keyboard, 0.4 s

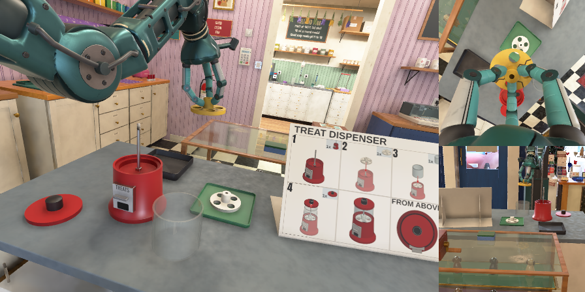R -17 104 618, 26 96 11, -12 14 -98, 21, tips 0 -19 151, 17 10 151, -16 9 151. Base. Camera 410, 4 35 94, 99 -12 0

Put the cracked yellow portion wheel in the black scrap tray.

> x15 thumb 0 1 0 index -1 -1 0 middle 0 -1 0 B 46 5 13.0
